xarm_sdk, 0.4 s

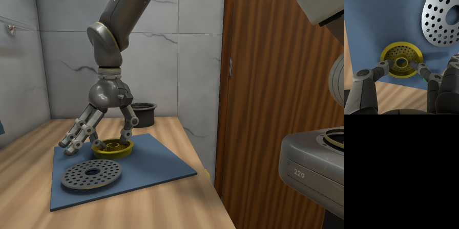R 412 -428 44, 1 -5 -100, 95 31 0, 42, tips 0 -34 176, 30 123 159, 0 32 178, -30 122 160. Base. Camera 463 189 262, -34 -91 -23, -94 35 0
arm.set_servo_cartesian([411.6, -428.0, 44.1, -179.7, 3.0, 107.9])
arm.set_gripper_position(235)
arm.move_thumb(0.0, -33.6, 175.7)
arm.move_index(30.3, 122.9, 158.7)
arm.move_middle(0.0, 31.9, 177.8)
arm.move_ring(-30.3, 121.7, 159.7)
base.move(0.0, 0.0, 0.0)

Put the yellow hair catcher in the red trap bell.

arm.set_servo_cartesian([411.3, -427.6, 37.1, -180.2, 3.0, 107.9])
arm.set_gripper_position(234)
arm.move_thumb(0.0, -34.1, 175.3)
arm.move_index(30.3, 125.7, 156.0)
arm.move_middle(0.0, 31.7, 177.8)
arm.move_ring(-30.3, 125.9, 155.6)
